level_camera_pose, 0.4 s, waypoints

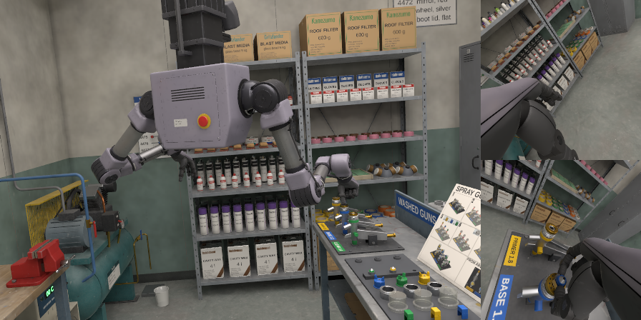R 418 443 1640, -2 100 -2, 48 3 88, 7, tips 15 31 108, 22 61 110, 5 44 64, -12 41 57, -27 38 52. L -277 300 1836, 0 100 0, -43 0 -90, 96, tips 15 12 123, 26 -105 124, 5 -106 125, -16 -106 122, -40 -102 103. Base. Camera 583, -1 13 99, 100 8 0
R604611660498600498548503588007t500500500i500500500m500500500r500500500l500500500 L431575709500600500457500410096t500500500i500500500m500500500r500500500l500500500 B500500500

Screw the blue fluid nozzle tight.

R604611660497600499597503524000t502511496i499489494m500500499r500501499l500502498
